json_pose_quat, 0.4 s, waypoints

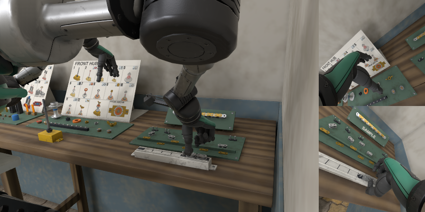R 411 -394 42, 0 0 -100, 99 -11 0, 18, tips 16 24 107, 17 70 108, 6 44 74, -10 41 65, -22 40 59. L 589 24 223, 0 0 -100, -100 0 0, 96, tips 15 12 123, 21 -106 124, 4 -106 125, -13 -107 122, -28 -104 102. Base. Camera -210 -598 370, 86 43 -28, 43 -90 -6
{"right": {"position": [0.411, -0.394, 0.042], "rotation": [0.001, 0.746, 0.665, 0.001], "gripper": 0.018, "thumb": [0.016, 0.024, 0.107], "index": [0.017, 0.070, 0.108], "middle": [0.006, 0.044, 0.074], "ring": [-0.010, 0.041, 0.065], "little": [-0.022, 0.040, 0.059]}, "left": {"position": [0.589, 0.024, 0.223], "rotation": [0.000, 0.707, -0.707, 0.000], "gripper": 0.096, "thumb": [0.015, 0.012, 0.123], "index": [0.021, -0.106, 0.124], "middle": [0.004, -0.106, 0.125], "ring": [-0.013, -0.107, 0.122], "little": [-0.028, -0.104, 0.102]}, "base": [0.000, 0.000, 0.000]}

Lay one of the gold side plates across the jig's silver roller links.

{"right": {"position": [0.436, -0.419, 0.041], "rotation": [0.003, 0.892, 0.452, -0.001], "gripper": 0.019, "thumb": [0.017, 0.024, 0.106], "index": [0.017, 0.070, 0.107], "ring": [-0.010, 0.040, 0.066], "little": [-0.021, 0.039, 0.060]}}
